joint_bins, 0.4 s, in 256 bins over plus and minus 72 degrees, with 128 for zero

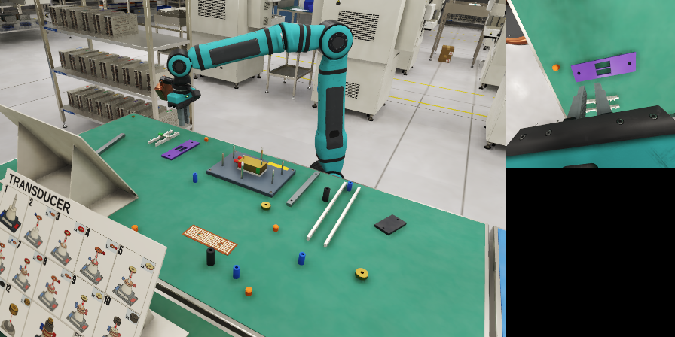R joints 73 2 102 -2 77 38, 233 -583 910, -4 2 -100, 94 -35 -4, 17. Camera 1453 -149 1460, -86 -11 -50, -16 99 6

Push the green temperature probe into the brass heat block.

136 140 118 130 124 119 37
